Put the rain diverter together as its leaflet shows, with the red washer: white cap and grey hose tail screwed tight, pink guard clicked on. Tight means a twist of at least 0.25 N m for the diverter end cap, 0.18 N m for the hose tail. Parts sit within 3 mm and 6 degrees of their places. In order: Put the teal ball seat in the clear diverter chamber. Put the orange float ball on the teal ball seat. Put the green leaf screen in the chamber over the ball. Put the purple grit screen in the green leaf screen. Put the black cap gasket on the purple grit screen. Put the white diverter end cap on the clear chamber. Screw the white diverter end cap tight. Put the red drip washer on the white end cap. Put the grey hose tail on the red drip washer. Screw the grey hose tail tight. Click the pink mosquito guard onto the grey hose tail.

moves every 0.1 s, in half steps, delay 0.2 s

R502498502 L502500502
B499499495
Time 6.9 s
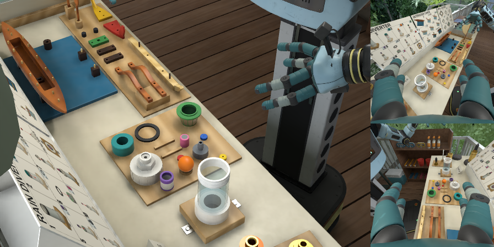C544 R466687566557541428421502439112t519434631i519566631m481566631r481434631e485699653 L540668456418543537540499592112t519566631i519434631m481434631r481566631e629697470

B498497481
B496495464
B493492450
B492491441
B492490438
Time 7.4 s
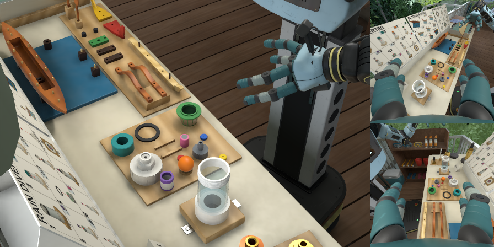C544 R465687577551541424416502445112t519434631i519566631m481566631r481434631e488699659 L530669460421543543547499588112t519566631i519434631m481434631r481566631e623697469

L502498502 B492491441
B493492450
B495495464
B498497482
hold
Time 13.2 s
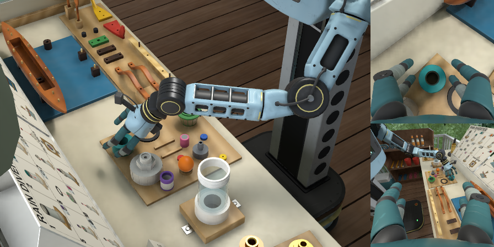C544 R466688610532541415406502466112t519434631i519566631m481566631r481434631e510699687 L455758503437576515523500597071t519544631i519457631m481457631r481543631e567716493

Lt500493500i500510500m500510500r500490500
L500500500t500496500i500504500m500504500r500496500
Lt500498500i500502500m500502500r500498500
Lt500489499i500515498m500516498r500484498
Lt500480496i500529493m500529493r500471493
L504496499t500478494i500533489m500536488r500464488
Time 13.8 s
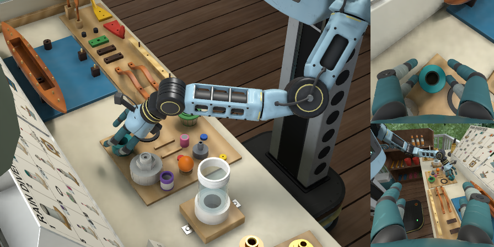C544 R466688610532541415406502466112t519434631i519566631m481566631r481434631e510699687 L455759503437576515523500597056t519536631i519465631m481464631r481536631e566716493

L504486499t500506501i500491502m500502500r500497500
L504458499500496500500m500502500
L507426496500492500500
L518396490500488500500t500505501m500505500r500495500
L533380480502482500500
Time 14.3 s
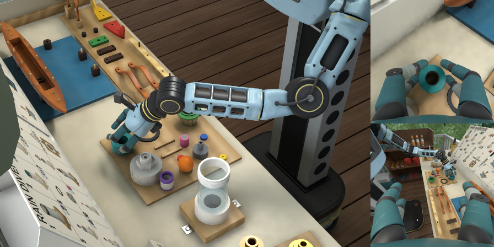C544 R466688610532541415406502465112t519434631i519566631m481566631r481434631e510699687 L455756503437576515522500597032t519527630i519479630m481465631r481535631e566716493

L552380466502478498500m500506500r500494500e527482463
L571390451502474498500r500493499e539486463
L589410439499470496500m500507499
L601428430499468496500m500508499r500492499
L608442425499468496500r500492499
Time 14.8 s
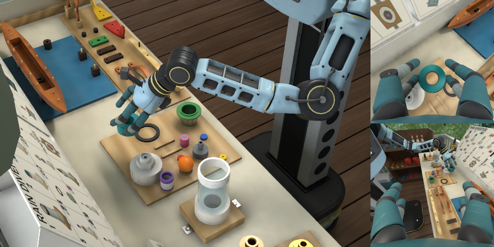C544 R466688610532541415406502465112t519434631i519566631m481566631r481434631e510699687 L460736499436576508512499599047t519532631i519469631m481465632r481535632e571712486

L612450424501468496500m500509499r500491499
L614454421500468498500e589480468
L615456421500468498500m500510499r500490499e594478471
L615456421500468498500m500510498r500490498e597472474
L615456421500468498500m500511498r500489498e600464478
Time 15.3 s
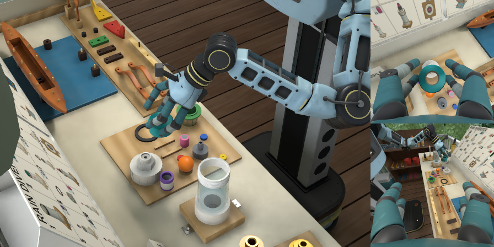C544 R466688610532541415406502465112t519434631i519566631m481566631r481434631e510699687 L483721482437577492487499599047t519532631i519469631m481466632r481534631e588709477

L615458421498468500500
L615460421498468502500m500511498r500488498
L612468424498468502500m500512498e612444497
L602480432498472502500r500487498e603452510
L575506450498480500500m500513498
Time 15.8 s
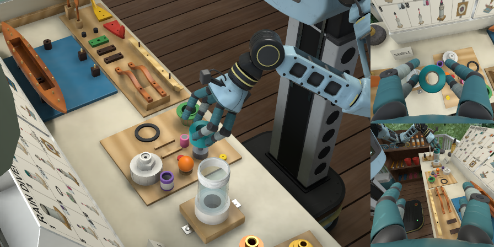C544 R466688610532541415406502465112t519434631i519566631m481566631r481434631e510699687 L507713465440576477464499593047t519532631i519469631m481466631r481534631e610701473

L546526469498486500500r500486498
L523528485
Lm500514497r500485497
hold
Lm500515497r500484497
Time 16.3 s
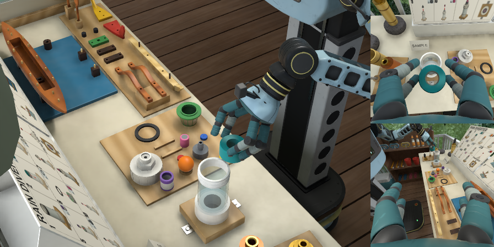C544 R466688610532541415406502465112t519434631i519566631m481566631r481434631e510699687 L521714455442575469452499588047t519532631i519469631m481466631r481534631e625696476

hold
Lm500516497
Lr500483497
hold
Lm500517497r500482497
Lr500482496
Lm500518497
Lr500481496
hold
Lm500519497
L501500504r500480496
Lm500520496
hold
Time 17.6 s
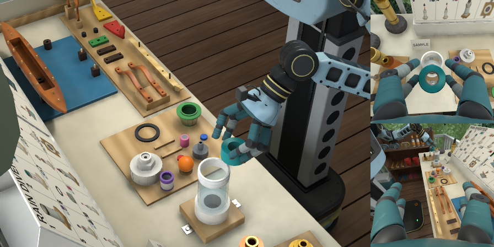C544 R466687610532541415406502465112t519434631i519566631m481566631r481434631e510699687 L521715455443575468451500587047t519532631i519469631m481466631r481534631e626696476

Lr500479495
Lm500521496
hold
Lm500522495r500478495
L492500494
L476500483
L459502474m500523495r500477495
L452504470
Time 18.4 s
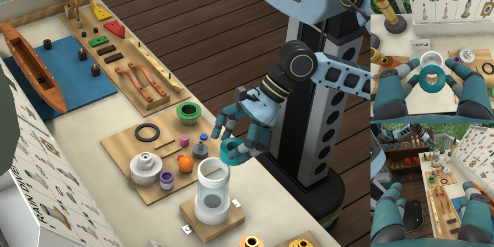C544 R466687610532541415406502466112t519434631i519566631m481566631r481434631e510699687 L520715455443575468451500587047t519532631i519469631m481466631r481533631e625697476

L457506475
L467506481m500524494r500476494
L479508488
L488508494
L498508498m500525494r500475494
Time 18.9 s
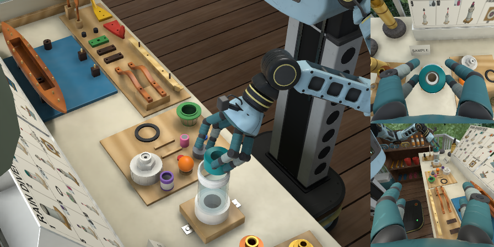C544 R466688610532541415406502466112t519434631i519566631m481566631r481434631e510699687 L512716449443576468451500587047t519532631i519469631m481466631r481533631e616698473

L500508500
L502512502
L502518502m500526494r500474494
L502520502m500526493
L502518500r500474493
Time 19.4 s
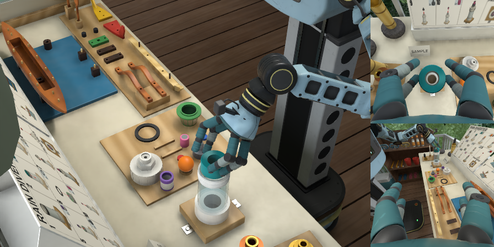C544 R466688610532541415406502466112t519434631i519566631m481566631r481434631e510699687 L511718449443575468451500587047t519532631i519469631m481467631r481533631e615699473

L502512500m500527493r500473493
hold
hold
Lr500472493
Lm500528492
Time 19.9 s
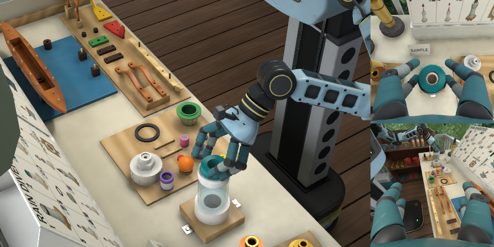C544 R466688610532541415406502465112t519434631i519566631m481566631r481434631e510699687 L511722449443575468451500587047t519532631i519469631m481467631r481533631e616700474

Lr500472492
L502498502t500507500i500493500m500522494r500478494
Lt500518500i500481500m500509499r500490499
L502496502t500519500i500480500m500504501r500496501
Lm500500501r500499501
Lm500498501r500502501
Lm500495500r500505500
Lm500492500r500508500
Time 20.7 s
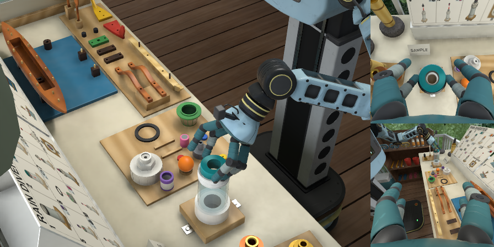C544 R466688610532541415406502466112t519434631i519566631m481566631r481434631e510699687 L511721449443575468451500587084t519550631i519450632m481465632r481535632e616700474

L502496500m500488499r500513499
L500492502500502500500m500488499r500512499
L497472513m500491499r500509499
L490456529500502498500m500494499
L474460559501504496500r500503499
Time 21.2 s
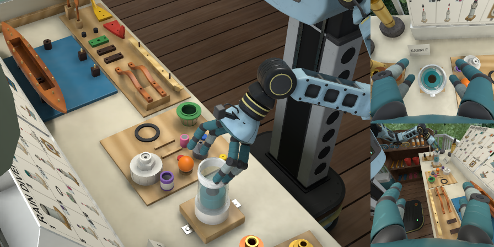C544 R466688610532541415406502465112t519434631i519566631m481566631r481434631e510699687 L511721449443575468451500587088t519552631i519448631m481456632r481545632e616700474

L459476589503508493500e432526499
L449494612503510493500e419536506
L445506619503512493500e415540513
L448528616505512493500
L454552605505512493500
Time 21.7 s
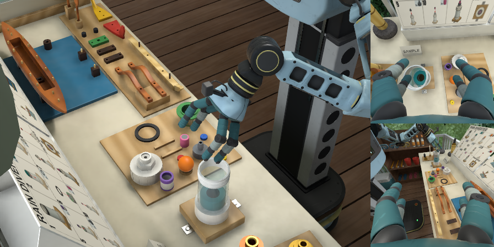C544 R466688610532541415406502466112t519434631i519566631m481566631r481434631e510699687 L505715462444577471455500589088t519552631i519448631m481448631r481552631e606703473

L465582582505512495500
L478606556503510495500
L490618529503508495500
L497618513502508498500
L503600503502506498500e523524519
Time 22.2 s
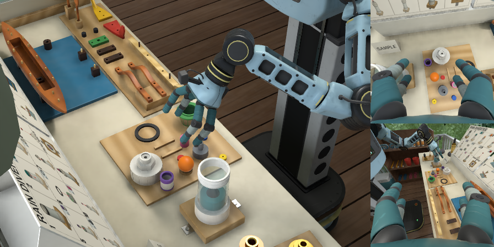C544 R466688610532541415406502466112t519434631i519566631m481566631r481434631e510699687 L495727482446581477462500592088t519552631i519448631m481448631r481552631e595710478

L504578499
L504546499
L504522499500502500500
hold
hold
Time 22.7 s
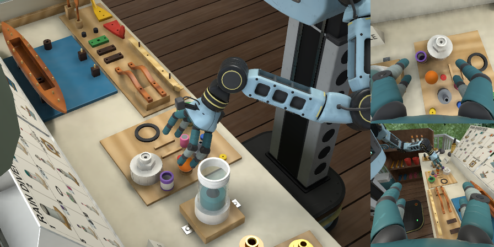C544 R466688610532541415406502466112t519434631i519566631m481566631r481434631e510699687 L494747483447582480465500594088t519552631i519448631m481448631r481552631e598715481

hold
hold
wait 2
L502522500t500494500i500505500m500506500r500493500
L502546498t500488500i500511500m500512500r500487500
L503560497500498502500t500488500i500511500m500512500r500487500
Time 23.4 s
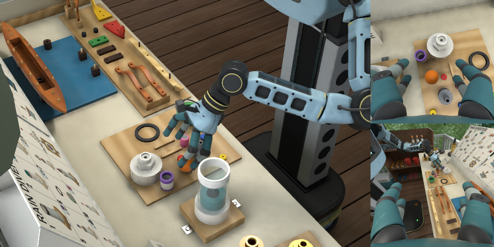C544 R466688610532541415406502465112t519434631i519566631m481566631r481434631e509699687 L495748483447582480466500594088t519552631i519448631m481448631r481552631e598715481

L503558497t500489500i500511500m500512500r500489500
L504540499t500495500i500504500m500505500r500495500
Lt500497500i500504500m500504500r500496500
hold
Lt500494499i500508499m500509499r500492499
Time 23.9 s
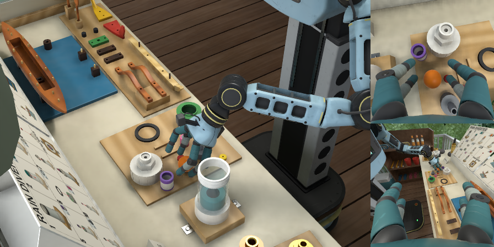C544 R466688610532541415406502466112t519434631i519566631m481566631r481434631e509699687 L495758483446582480465500594060t519537631i519460631m481462631r481537631e600717483

Lt500498500i500502500m500502500r500497500
L502500500t500501500i500501500r500501500
Lm500497500
Lm500498500
hold
hold
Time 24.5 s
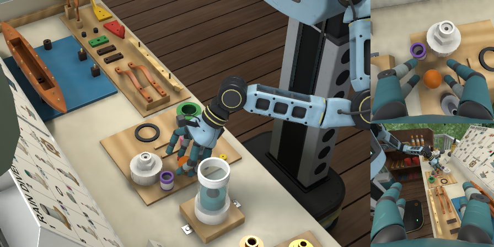C544 R466688610532541415406502466112t519434631i519566631m481566631r481434631e509699687 L495759483446582480465500594055t519535631i519465631m481465631r481535631e600717484

Lt500488500i500512500m500512500r500488500
L502500502
Lt500498500i500504499m500504500r500496500
Lt500491498i500516496m500515497r500485497
Lt500484495i500525491m500526491r500474491
Lt500478492i500532486m500534485r500466485
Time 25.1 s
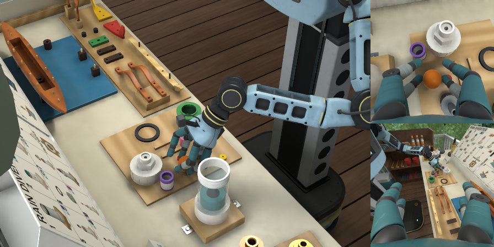C544 R466688610532541415406502465112t519434631i519566631m481566631r481434631e509699687 L495759483446582480465500594038t519527631i519473631m481473631r481527631e600717484

L502496500t500488495i500518492m500529488r500471488
L502488500t500512505i500482507m500502501r500498501
L502464500502498500500m500503501
L502436500t500511504m500504500r500497500
L502406500r500495499
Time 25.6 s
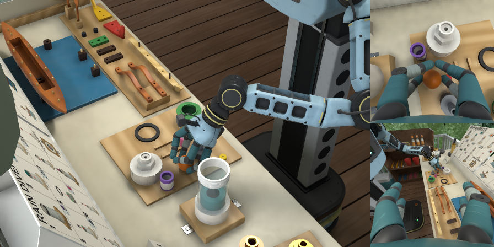C544 R466688610532541415406502465112t519434631i519566631m481566631r481434631e509699687 L495758483446582480465500594001t519512627i519495624m481474631r481525631e600717484

L503386497500496500500m500506499r500494499e478480482
L510378492500494498500
L518376482500494498500m500507498r500493499
L531382466500492500500r500492499
L544392451500492500500m500508498r500492498
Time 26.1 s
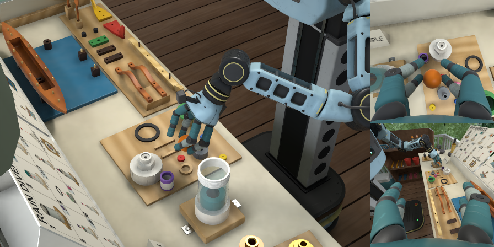C544 R466688610532541415406502465112t519434631i519566631m481566631r481434631e510699687 L495737482447582479462499593030t519523631i519477631m481474632r481526632e597713480

L559408435500490500500m500508498r500491498
L569422425500490498500m500509498e551456472
L578436417500490498500r500490498e565456479
L581446414500490498500m500510497r500490497e575454485
L580464417500490500500r500489497e580454492
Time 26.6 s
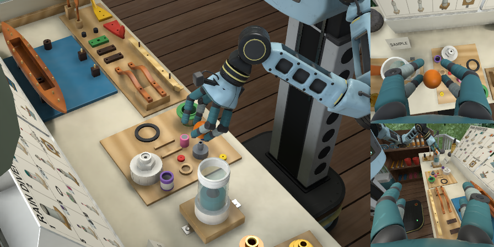C544 R466688610532541415406502465112t519434631i519566631m481566631r481434631e510699687 L506717471449582476457500590030t519523631i519477631m481474632r481526632e601705474

L573482422500492500500m500511497
L551508445500494500500r500488497
L531524466m500512497
L515524486
L507514494m500513497r500487496
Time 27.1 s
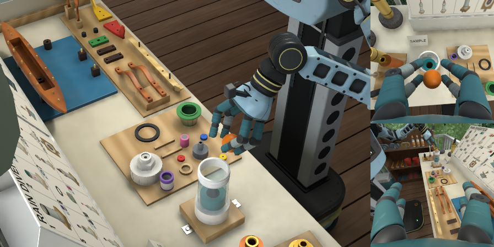C544 R466687610532541415406502465112t519434631i519566631m481566631r481434631e510699687 L519713456450582474452499588030t519523631i519477631m481474631r481526632e617696472

hold
Lm500514497r500486496
hold
L502500502m500515496r500486496
Lr500485496
Lm500516496
hold
Lm500517495r500484495
hold
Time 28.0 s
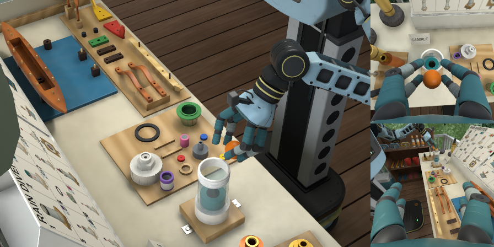C544 R466688610532541415406502465112t519434631i519566631m481566631r481434631e510699687 L520716454450582473451499587030t519523631i519477631m481474632r481525631e620696473

Lm500518495r500483495
L493500495
L474502485m500519494
L460502476r500482495
L451504474498500500500
L456506477m500520494r500481494
L465508483
L479510488
